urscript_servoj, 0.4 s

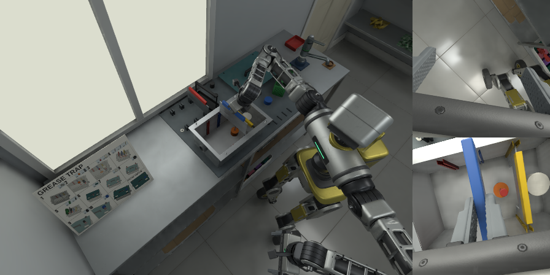R joints 109 74 -92 131 86 -109 116, 344 -338 269, 16 -31 -94, -89 -46 0, 12. L joints -14 112 20 124 110 -64 14, 382 291 263, 24 -19 -95, -43 -90 7, 110. Torso joints 471. Base. Camera 647 329 1219, -13 -50 -86, -97 23 1
servoj([1.8989, 1.3000, -1.6019, 2.2938, 1.5025, -1.8957, 2.0241]) # right
rq_move(227) # right
servoj([-0.2471, 1.9490, 0.3507, 2.1611, 1.9194, -1.1218, 0.2448]) # left
rq_move(0) # left
set_torso([0.471])
set_base([0.000, 0.000, 0.0000])

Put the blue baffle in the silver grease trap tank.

servoj([1.8702, 1.3126, -1.6168, 2.3051, 1.4670, -1.8697, 2.0245]) # right
rq_move(240) # right
servoj([-0.2464, 1.9477, 0.3498, 2.1610, 1.9187, -1.1223, 0.2443]) # left
set_base([0.000, 0.000, 0.0001])
